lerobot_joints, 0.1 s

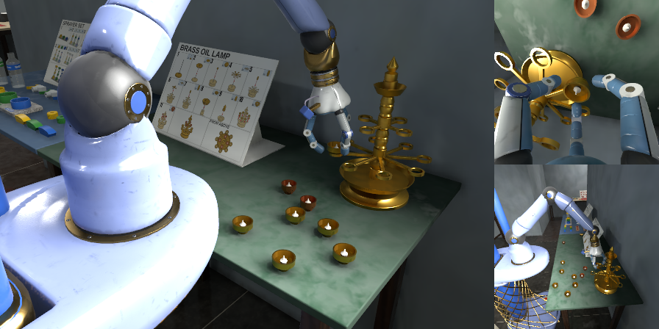R joints -10 43 -19 95 2 36 -61, 586 -81 120, 11 -20 -97, 55 83 -11, 55, tips 0 -35 146, 31 18 147, -31 18 147. Torso joints 588. Base. Camera -232 -447 500, 71 54 -44, 61 -80 0
{"j1.pos": -10.0, "j2.pos": 43.2, "j3.pos": -18.7, "j4.pos": 95.2, "j5.pos": 2.0, "j6.pos": 36.0, "j7.pos": -61.4, "grip.pos": 39, "thumb_x.pos": 0.0, "thumb_y.pos": -35.4, "thumb_z.pos": 146.2, "index_x.pos": 30.6, "index_y.pos": 18.2, "index_z.pos": 146.7, "middle_x.pos": -31.2, "middle_y.pos": 17.9, "middle_z.pos": 146.5, "t1.pos": 588.1, "forward.pos": 0.0, "left.pos": 0.0, "turn_left.pos": 0.0}

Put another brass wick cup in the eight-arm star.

{"j1.pos": -10.7, "j2.pos": 41.4, "j3.pos": -19.0, "j4.pos": 95.8, "j5.pos": 1.6, "j6.pos": 37.2, "j7.pos": -61.0, "grip.pos": 39, "thumb_x.pos": 0.0, "thumb_y.pos": -35.5, "thumb_z.pos": 146.2, "index_x.pos": 30.4, "index_y.pos": 18.3, "index_z.pos": 146.9, "middle_x.pos": -31.6, "middle_y.pos": 18.0, "middle_z.pos": 146.6, "t1.pos": 588.2, "forward.pos": -0.1, "left.pos": 0.0, "turn_left.pos": 0.0}
